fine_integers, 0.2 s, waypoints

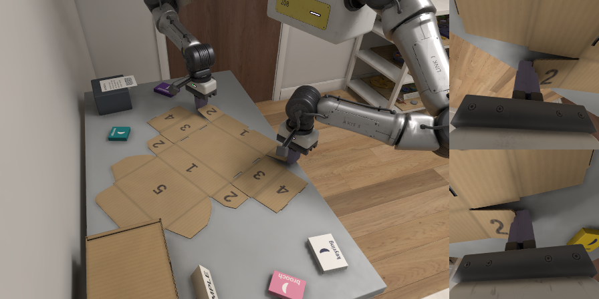R 386 -112 22, 0 -1 -100, 16 -99 1, 0. L 326 257 22, 0 1 -100, 16 -99 -1, 0. Base. Camera 884 670 633, -46 -60 -66, -80 60 1
38594,-11220,2175,31205,2487,22,0,32562,25660,2220,-31208,-2487,17,0,0,0,0

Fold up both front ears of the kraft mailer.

38382,-9991,3802,31302,2526,29,0,32659,24447,3858,-31314,-2472,-4,22,-3,-6,1
